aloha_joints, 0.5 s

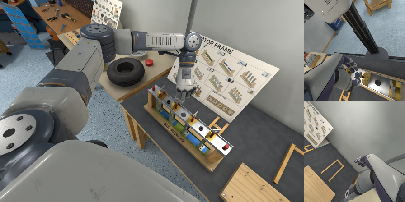R joints 114 89 -64 107 -86 102 -161, 392 -470 556, 0 0 -100, 100 0 0, 96, tips 15 -12 123, 21 106 124, 4 106 125, -13 107 122, -28 104 102. L joints 87 36 -95 81 124 -93 -106, 497 156 243, 0 0 -100, 87 50 0, 22, tips 15 -28 124, 23 -65 125, 6 -65 125, -10 -40 66, -21 -39 60. Torso joints 857. Base. Camera 113 42 701, 51 34 -79, 56 -83 0
[1.513, 0.625, -1.657, 1.412, 2.166, -1.622, -1.854, 0.23, 0.015, -0.028, 0.124, 0.023, -0.065, 0.125, 0.006, -0.065, 0.125, -0.010, -0.040, 0.066, -0.021, -0.039, 0.060, 1.988, 1.557, -1.119, 1.873, -1.507, 1.785, -2.818, 1.00, 0.015, -0.012, 0.123, 0.021, 0.106, 0.124, 0.004, 0.106, 0.125, -0.013, 0.107, 0.122, -0.028, 0.104, 0.102, 0.857, 0.000, 0.000, 0.000]

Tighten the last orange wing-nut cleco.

[1.576, 0.892, -1.643, 1.526, 2.218, -1.403, -1.458, 0.20, 0.015, -0.029, 0.124, 0.024, -0.064, 0.125, 0.006, -0.064, 0.125, -0.010, -0.040, 0.066, -0.021, -0.038, 0.060, 1.988, 1.557, -1.117, 1.872, -1.506, 1.786, -2.819, 1.00, 0.015, -0.012, 0.123, 0.021, 0.106, 0.124, 0.004, 0.106, 0.125, -0.013, 0.107, 0.122, -0.028, 0.104, 0.102, 0.856, 0.000, 0.000, 0.000]
